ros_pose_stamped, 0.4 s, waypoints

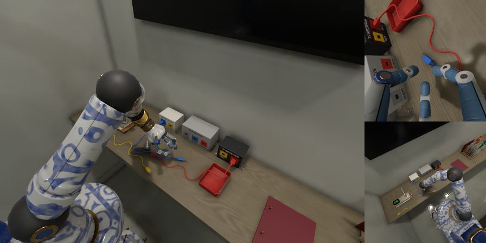R 525 8 77, 28 -55 -78, -36 70 -62, 28, tips 0 -22 147, 19 11 146, -19 11 147. Base. Camera 127 -352 705, 61 45 -65, 62 -79 2
pose: {position: {x: 0.5248, y: 0.0075, z: 0.0770}, orientation: {x: -0.222, y: 0.918, z: -0.320, w: 0.078}}
gripper: {position: 0.0280}
thumb: {thumb_x: 0.0000, thumb_y: -0.0220, thumb_z: 0.1469}
index: {index_x: 0.0189, index_y: 0.0110, index_z: 0.1464}
middle: {middle_x: -0.0191, middle_y: 0.0109, middle_z: 0.1467}
base: {forward: 0.0000, left: 0.0000, turn_left: 0.000}

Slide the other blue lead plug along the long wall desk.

pose: {position: {x: 0.5423, y: -0.0304, z: 0.0163}, orientation: {x: -0.240, y: 0.913, z: -0.319, w: 0.083}}
gripper: {position: 0.0285}
thumb: {thumb_x: 0.0000, thumb_y: -0.0215, thumb_z: 0.1470}
index: {index_x: 0.0188, index_y: 0.0109, index_z: 0.1471}
middle: {middle_x: -0.0193, middle_y: 0.0109, middle_z: 0.1467}
